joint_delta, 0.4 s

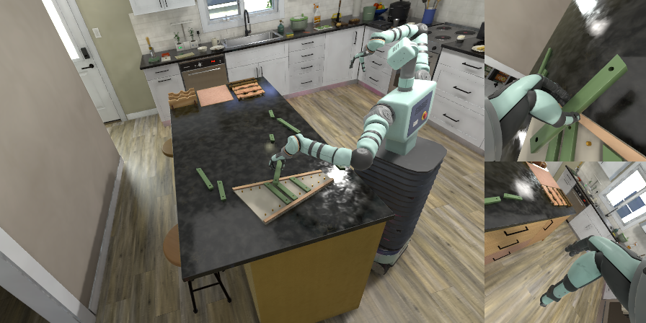R joints 144 76 -94 126 -112 104 -125, 377 -155 342, 0 0 -100, 98 -20 0, 81, tips 13 -10 103, 18 89 104, 3 90 105. L joints -46 76 47 104 87 -67 50, 306 641 82, 1 -1 -100, -82 -57 0, 21, tips 14 -21 105, 17 -55 106, 3 -55 105. Torso joints 270. Base. Camera -456 1397 976, 65 -46 -61, -65 -75 -12

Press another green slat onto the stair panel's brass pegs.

R500501500500500500499500 L519545447351438466711485t500488497i500510497m500502499 B500500500
